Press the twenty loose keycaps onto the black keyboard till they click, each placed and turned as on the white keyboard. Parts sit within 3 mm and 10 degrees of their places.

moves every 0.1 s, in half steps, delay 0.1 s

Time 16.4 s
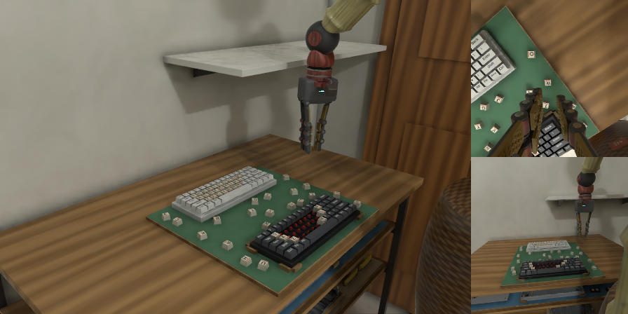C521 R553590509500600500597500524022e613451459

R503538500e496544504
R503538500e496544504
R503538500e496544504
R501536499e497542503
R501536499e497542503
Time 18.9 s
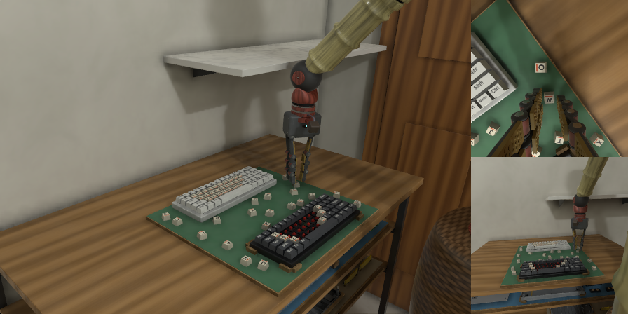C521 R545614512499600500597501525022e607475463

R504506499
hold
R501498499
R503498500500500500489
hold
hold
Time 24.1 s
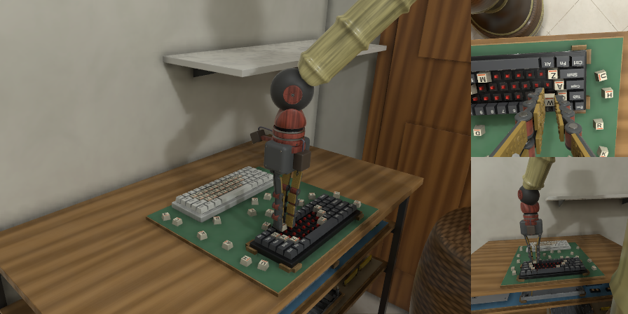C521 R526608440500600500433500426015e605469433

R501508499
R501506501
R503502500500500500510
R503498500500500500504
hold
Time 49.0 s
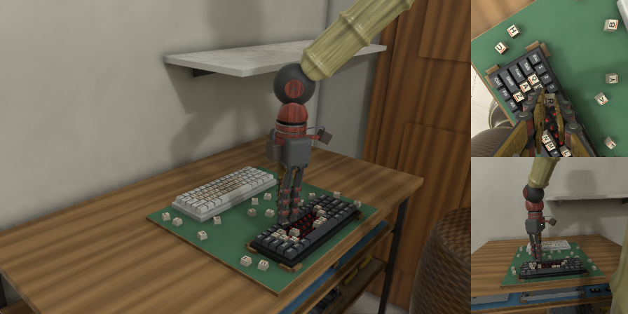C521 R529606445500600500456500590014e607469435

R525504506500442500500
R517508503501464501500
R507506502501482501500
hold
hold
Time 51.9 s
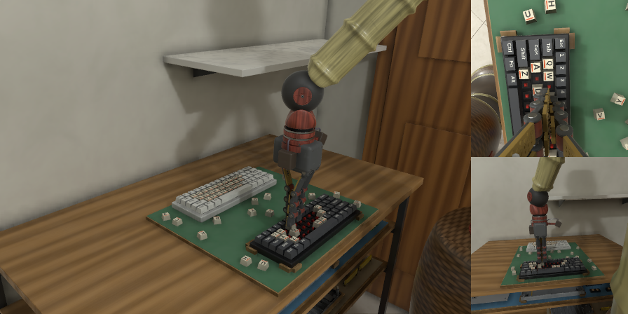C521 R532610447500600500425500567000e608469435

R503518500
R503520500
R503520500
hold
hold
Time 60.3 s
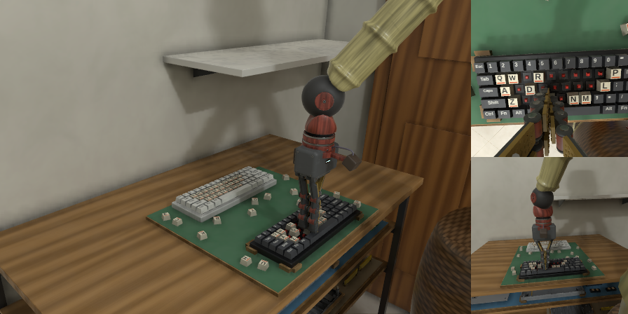C521 R542611443500600499567500574000e613467434

R489480486501496501500
R461474460501490501500
R439478437500484500500
R421490418500478500500
R414498414500476500500
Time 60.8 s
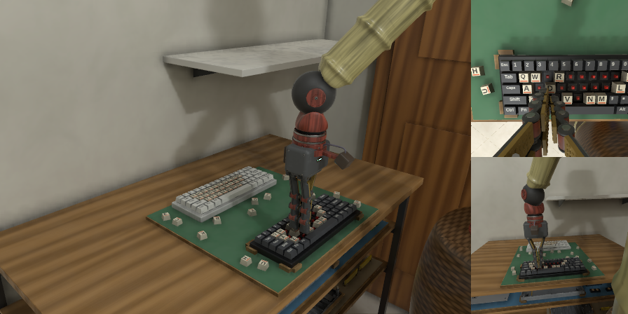C521 R534608436500600500562500578005e611467431

R418502421499478501500
R435508435499482501500
R462518461
R486524483499496501500
R500518497
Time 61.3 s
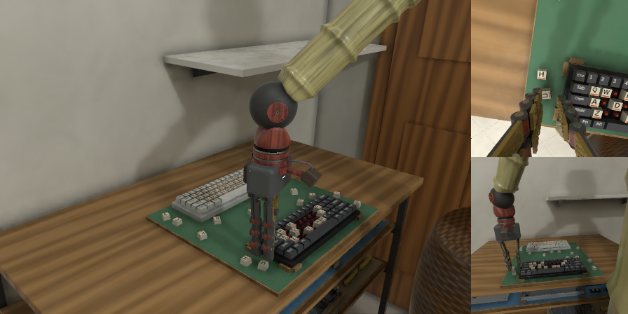C521 R515610418501600501549499587022e596474424

hold
hold
hold
R503504500499498501500
R503510500499496501500
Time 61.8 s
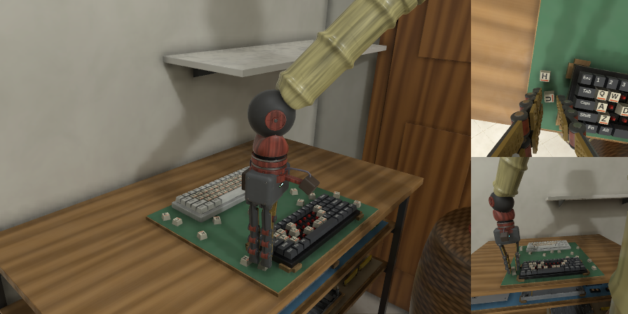C521 R515613418500600500548500588022e594475424

R503512500500496500500
R500508500
hold
R503500500
R503496500501500501489
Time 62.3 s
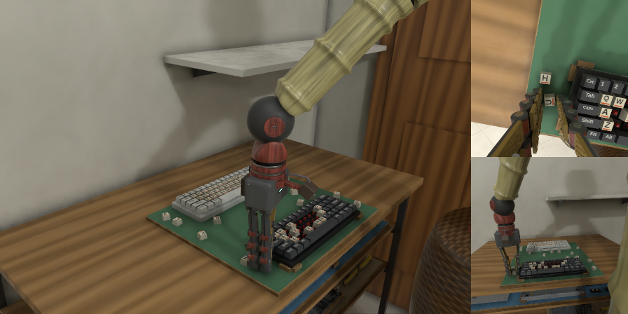C521 R515616418500600500546500589022e593476424

hold
R501496499
hold
hold
R503496500
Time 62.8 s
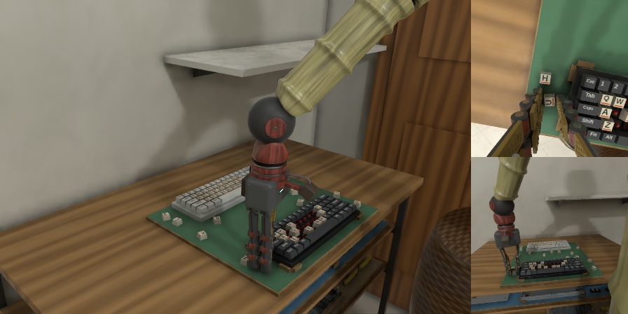C521 R515616418500600501546500589020e593476424

hold
hold
R503496500499500501496
hold
R503496500500500500500
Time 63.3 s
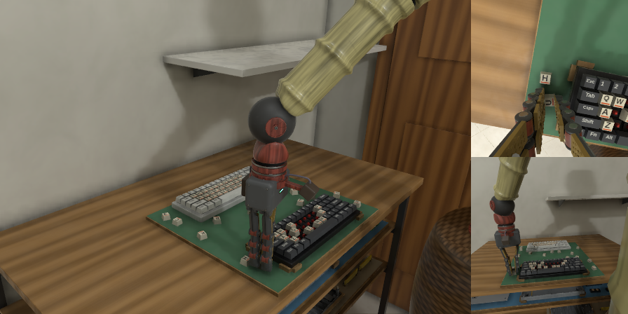C521 R515616418499600500546500589015e593476424

hold
hold
R503480500
R504460501500504500500
R511446511500518500500
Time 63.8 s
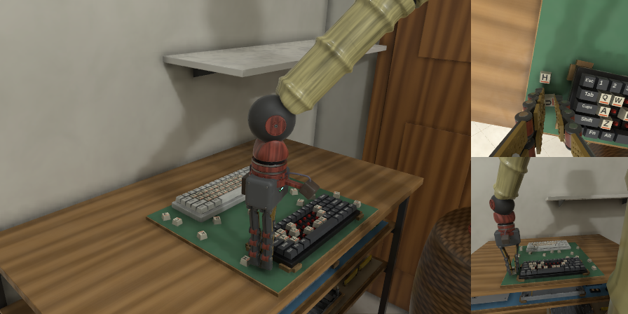C521 R515614418500600500546500589015e593476424

R521448527500536500500
R532464547500560500500
R541484560500578500500
R547496566500588500500
R547496566501590499500
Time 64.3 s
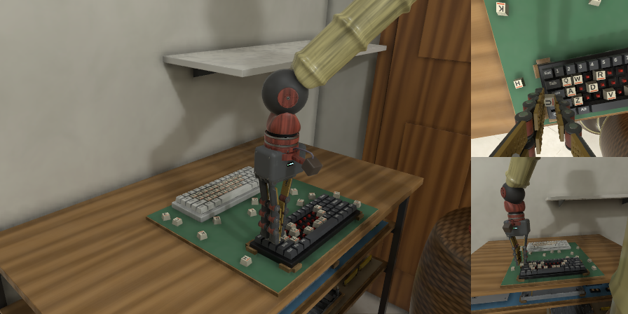C521 R522606428499600500582501558015e603470428

R548496567501590499500
R548498567501588499500
R547498566500588500500
R547498566501588499500
R546496564501588499500
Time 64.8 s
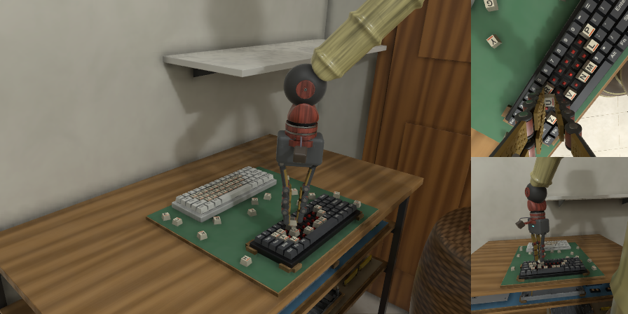C521 R534606445499600499598501482015e611467434

R543498562501582499500
R533504546501562499500
R522510529501540499500
R511508511
hold
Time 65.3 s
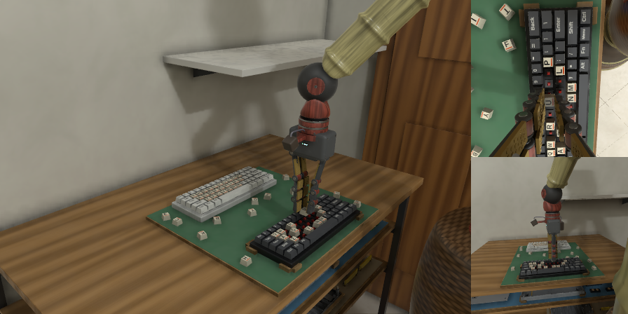C521 R542607457500600500574500433015e615466438

R503496500501500501500
hold
hold
R501502499
R501506499500498500500
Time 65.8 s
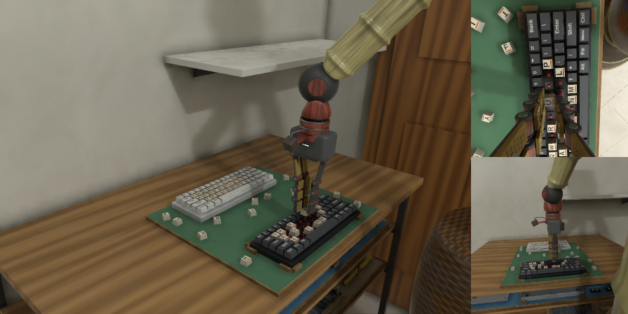C521 R542608457500600500574501433015e616466438

R503508500
R503508500
R503506500
R503502500500500500510
R503498500500500500504
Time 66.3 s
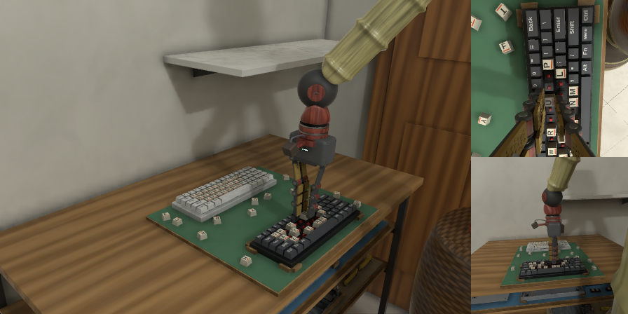C521 R542610457500600500574500433015e614467438

hold
hold
hold
hold
hold
R501494499500500500489
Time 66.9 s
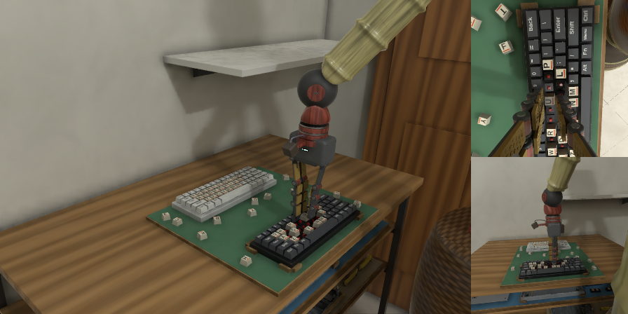C521 R542610457500600500574500433019e614467438

R501492499500500500482
hold
hold
hold
hold
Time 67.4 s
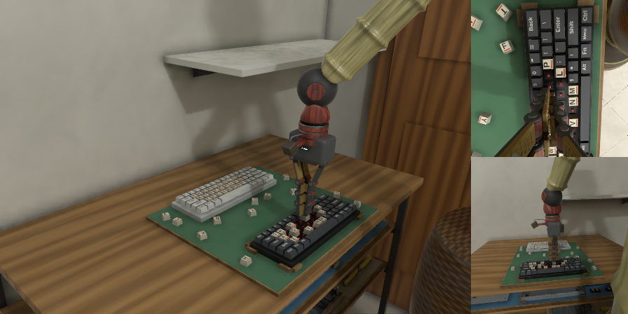C521 R542610457500600500574500433000e614467438

R503502500
R503510500
R503518500
R501520499
R503522500
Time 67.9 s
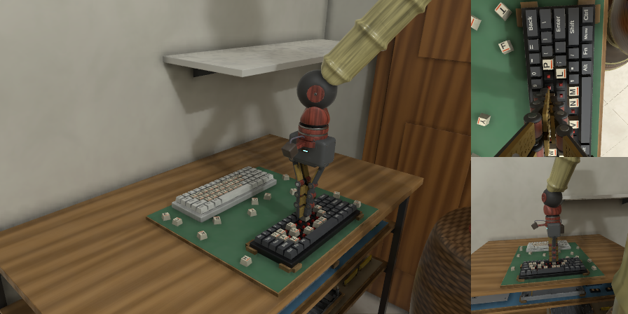C521 R542611457500600500574500433000e613467438

hold
R503520500
hold
R503516500500500500516
R503498506500498500500
R504478516499494501500
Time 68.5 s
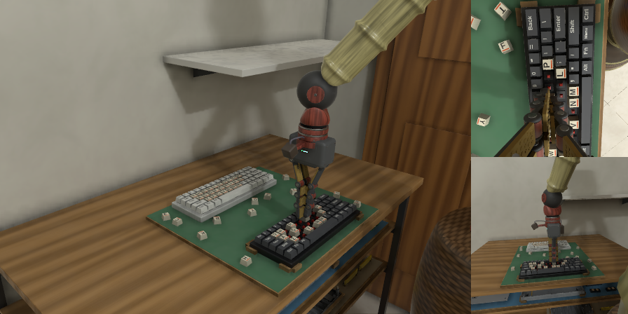C521 R542611457500600500574500433000e612468439

R505474543500486503500
R510476568501478501500
R511490586500472500500
R508496592500468500500
R509504584501470501500
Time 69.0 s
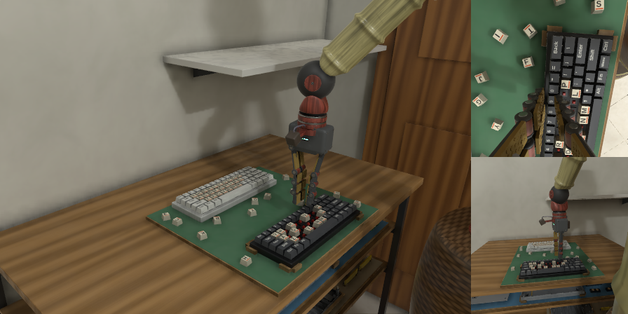C521 R543607470500600500583500445020e614467442

R509510569503476500500
R508520543503486500500
R504526518
R501518501503498500500
R501504499
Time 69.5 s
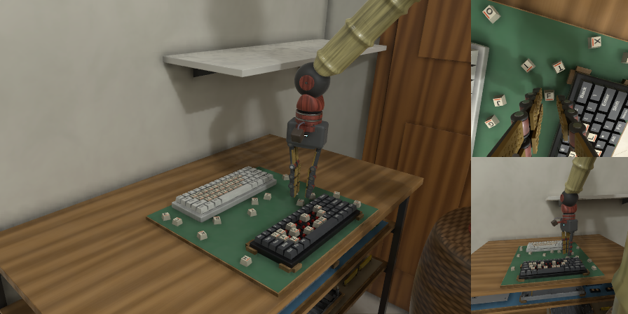C521 R544612485500600500592500460022e611470449

hold
hold
R503504500499498501500
R503510500
R503512500500498500500
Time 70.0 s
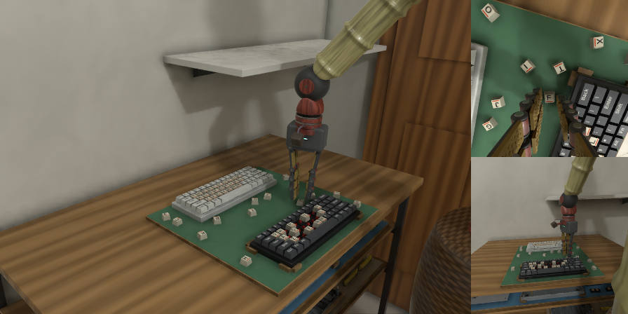C521 R544613485500600500592501461022e610470450

R500508500
R501504499
hold
R504498499
R503498500500500500489
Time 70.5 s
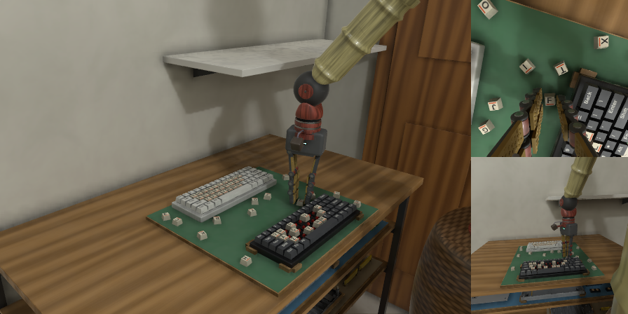C521 R544616485500600500592500462022e609471450

hold
hold
hold
hold
hold
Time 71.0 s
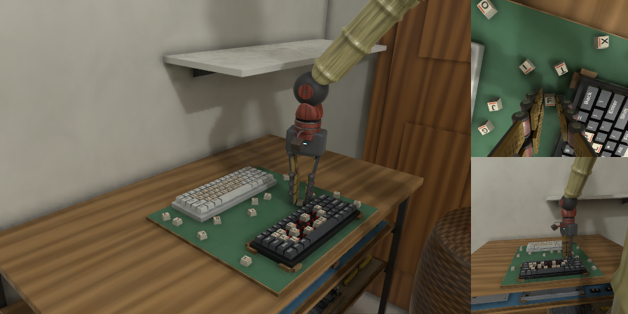C521 R544616485500600500592500462018e609471450

hold
hold
R503496500500500500496
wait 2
R501480499
R501462496500498500500
R499446482500486500500
R496448465500470500500
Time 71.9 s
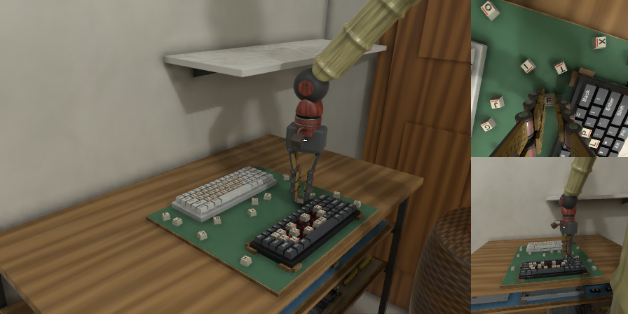C521 R544613485500600500592500462014e610470449

R492464443500450500500
R490486426499436501500
R489498419499430501500
R487498418497428500500
R487496418499428499500
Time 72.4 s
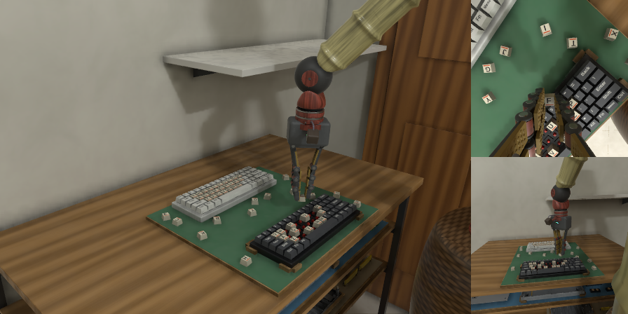C521 R541606470500600501600500505014e615467442

R487496418499428501500
R489498419499428501500
R490500423499432501500
R494506442497450500500
R496510465497470500500
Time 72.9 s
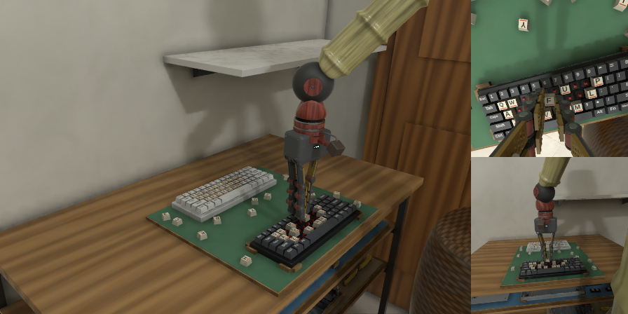C521 R537606449500600501577500563014e614466435

R500508486497486500500
R501502496
hold
hold
R503500500501498501500
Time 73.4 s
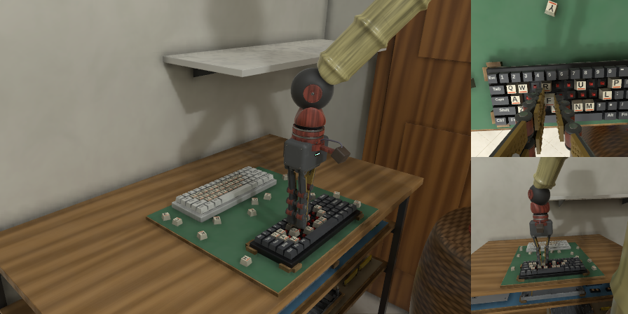C521 R536608444500600500567500574014e613467434

R503506500
R503508500500498500500
R501508499
R501504499
R503502500500500500510
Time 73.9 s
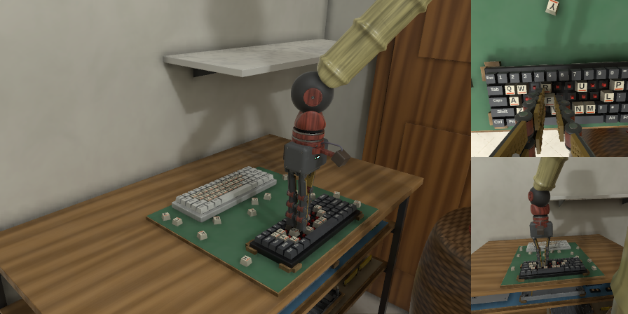C521 R536610444500600500566500575014e611468434

R503498500500500500504
hold
hold
hold
hold
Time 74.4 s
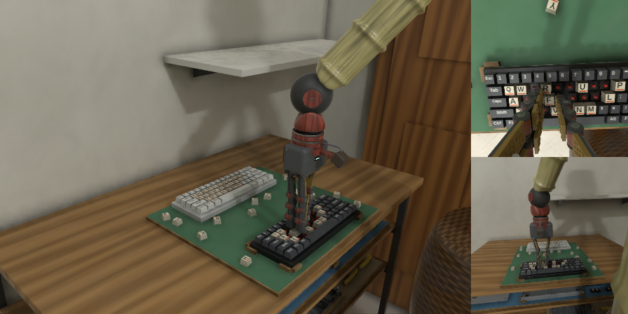C521 R536610444500600500566500575018e611468434

hold
hold
R503494500500500500489
R503492500500500500482
hold
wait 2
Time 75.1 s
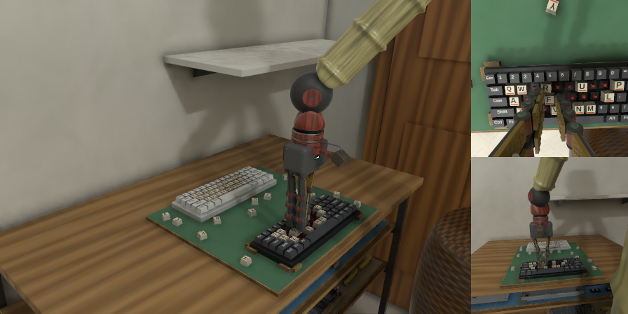C521 R536610444500600500566500575015e611468434

hold
hold
hold
R503502500
R503510500
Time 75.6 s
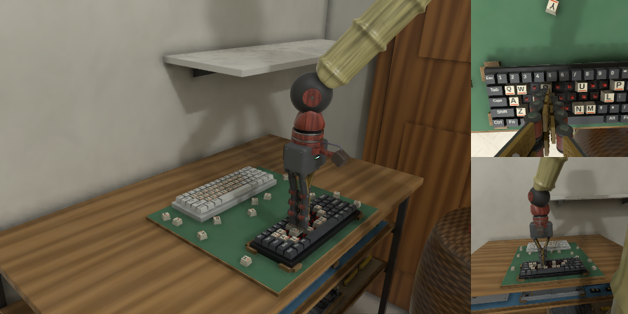C521 R536610444500600500566500575000e611468434

R503518500
R503520500
R504522499
hold
hold
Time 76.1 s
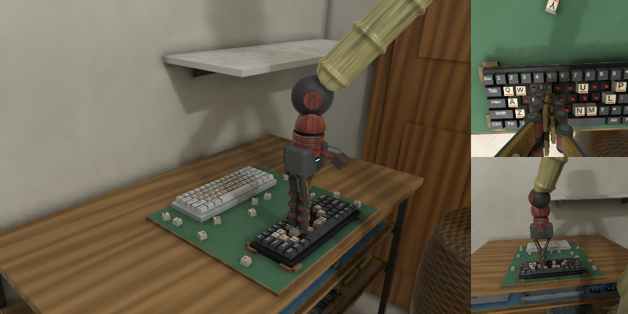C521 R537611444499600500566500575000e610468434

R497498494500500500516
R486480486
R455474463500498500500
R429478441500496500500
R409490424500494500500
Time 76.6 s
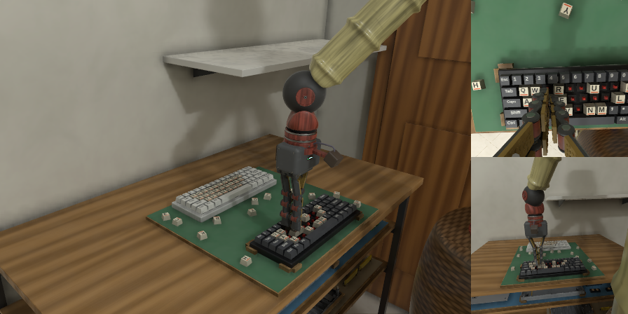C521 R530608440500600500566500575005e609468433

R401496421499494501500
R409502426499494501500
R425508439
R455518463
R483524486
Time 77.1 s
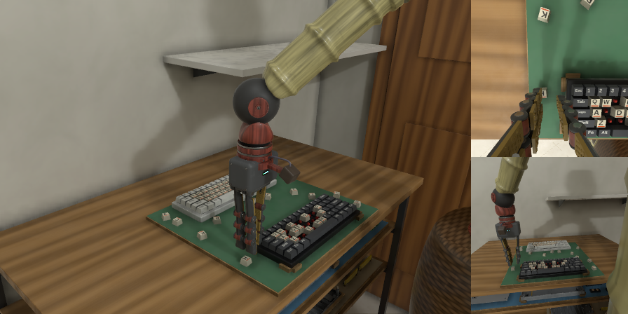C521 R507610422501600501563499578022e592476426

R500518497
hold
hold
hold
R503502500500496500500
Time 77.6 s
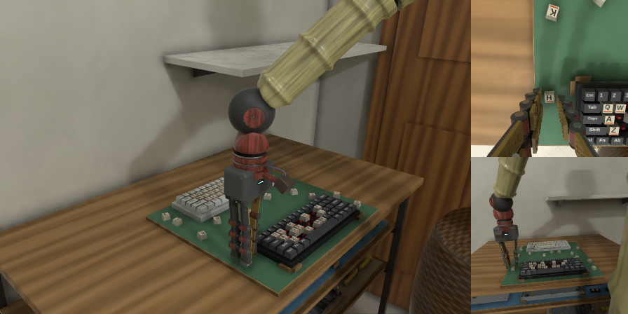C521 R506613421500600500563500578022e589478425

R503508500
R503510500
R503508500
hold
R503500500
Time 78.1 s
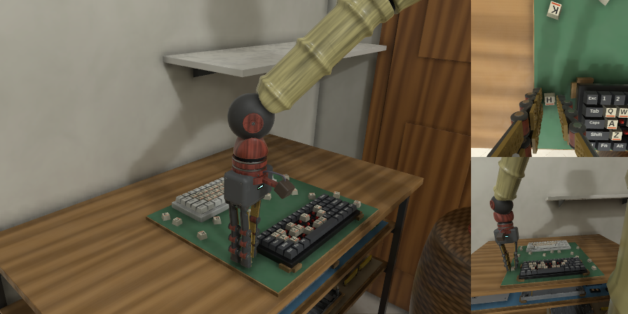C521 R507616421500600500561500579022e588479425

hold
R501498499500498500489
R501496499
hold
hold
hold
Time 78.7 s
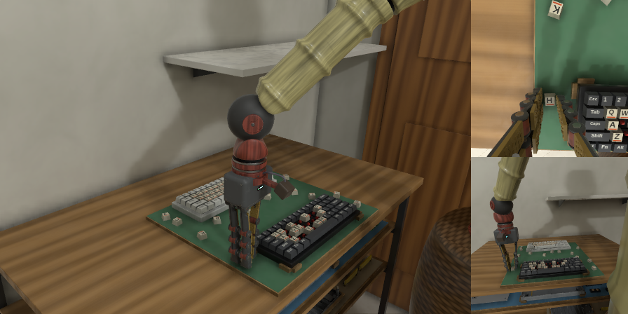C521 R506616421500600500560500580019e587479425

hold
hold
hold
R503496500499500501496
hold
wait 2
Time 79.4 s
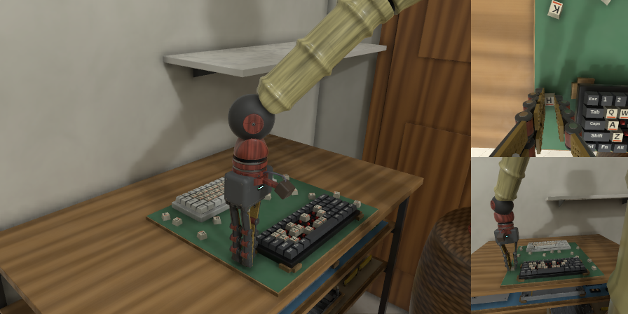C521 R506616421500600499561501580014e588479426

hold
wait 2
R503480500
R506460503
R521446516501502501500
R543448533501504499500
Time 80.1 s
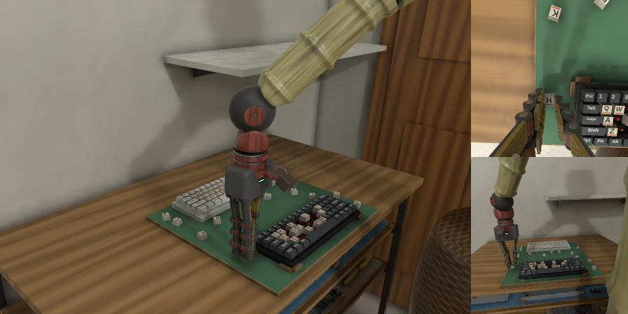C521 R507611421499600500561501580014e589478426

R568464553500506500500
R585484571500506500500
R596498579501506499500
R596498579501506499500
R594498576501506499500
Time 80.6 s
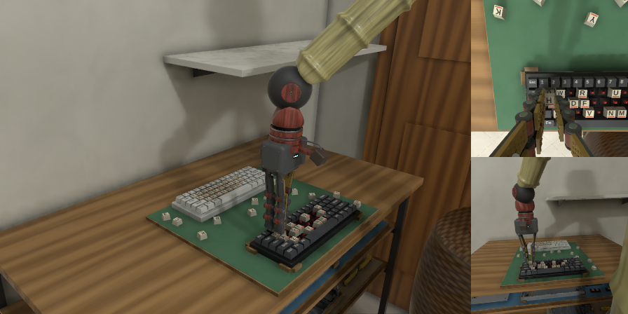C521 R526606437499600499564501576014e605469431

R589500572501506499500
R568504553
R543510533503502497500
R520508514503502497500
hold
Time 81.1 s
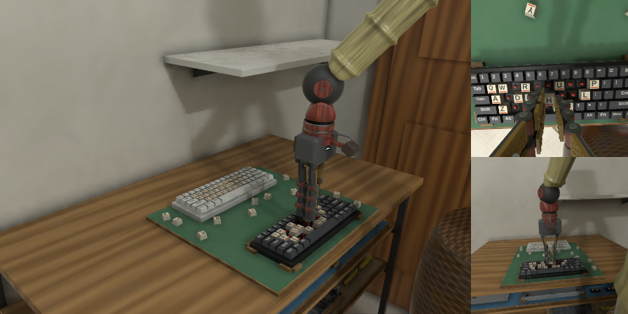C521 R543607451499600500567500574014e617466435

R503496500500500500500
hold
R503496500
hold
R501502499
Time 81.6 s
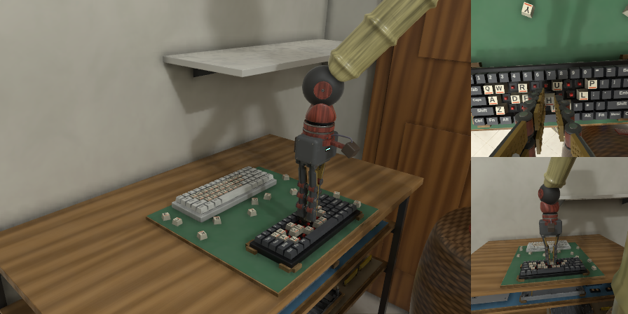C521 R543608451500600500567500574014e617466436

R503506500500498500500
R503508500
R503506500
R503504500
R503502500500500500510
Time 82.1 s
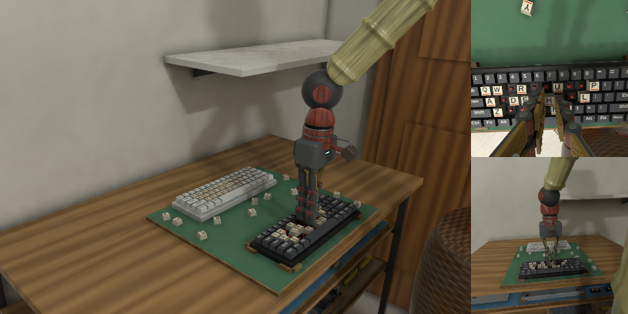C521 R543610451500600500567500575014e616466436

R501500499500500500504
hold
hold
R503496500
hold
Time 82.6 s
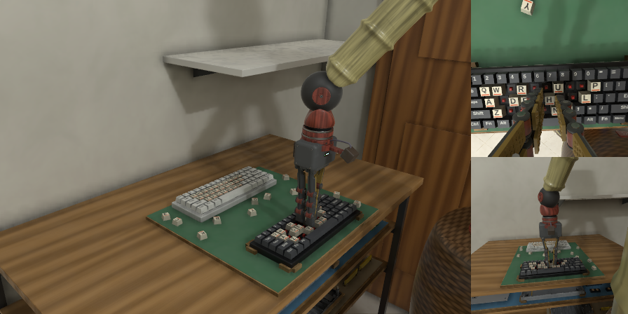C521 R543610451500600500567500575018e615467436

hold
hold
R501494501500500500489
R501490501500500500482
hold
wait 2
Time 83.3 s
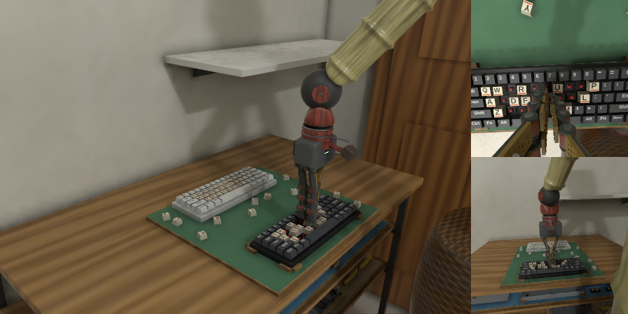C521 R543609452500600500567500575000e616466436

hold
R503504500
R504510499
R504518499
R501520499
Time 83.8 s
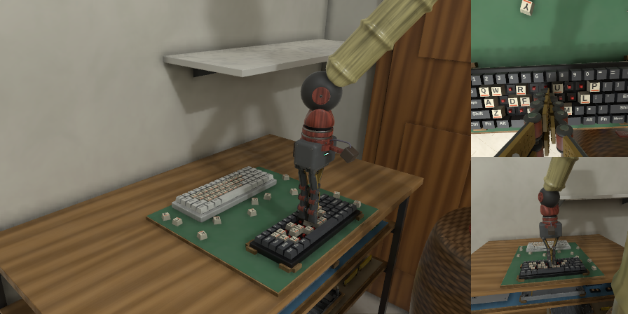C521 R543611452500600500567500575000e615467436

R503522500
R501520499500500500500
hold
hold
R504498504500502500516
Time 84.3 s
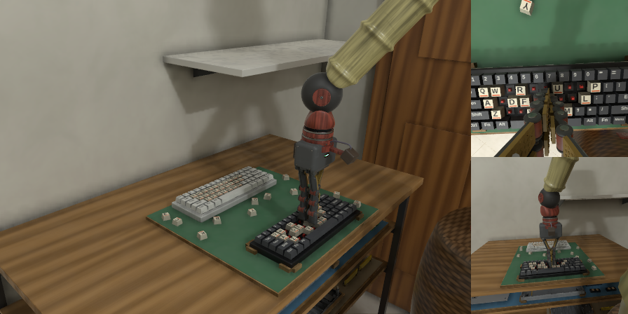C521 R543611451500600500567500575000e614467436

R507478516499510501500
R513474548500526503500
R524476580501544501500
R530488599500554500500
R528494609500560500500
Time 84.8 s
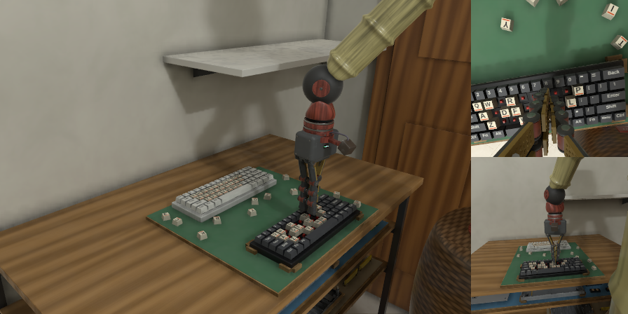C521 R545608460500600500578500562004e618466439

R528498612501562499500
R528500609501562499500
R525504598501556499500
R521510582503546500500
R515520550503528500500
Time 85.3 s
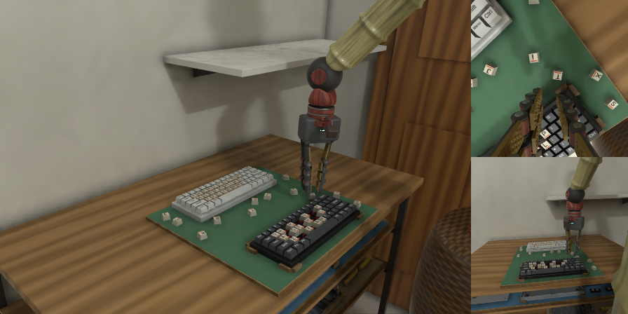C521 R552608488500600499599501515022e617467449

R508526520503512500500
R503518503
hold
hold
hold
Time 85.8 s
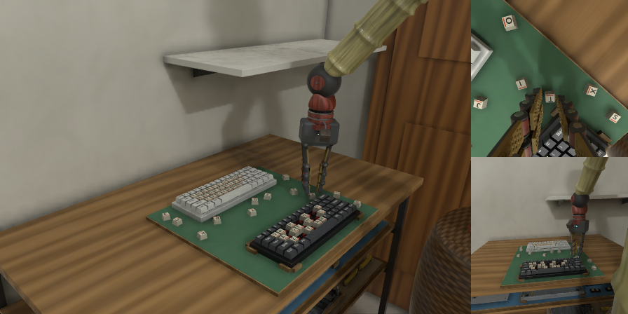C521 R553613494500600500600500502022e615469452

R503504500500498500500
R503510500
R503512500500498500500
R503510500
hold
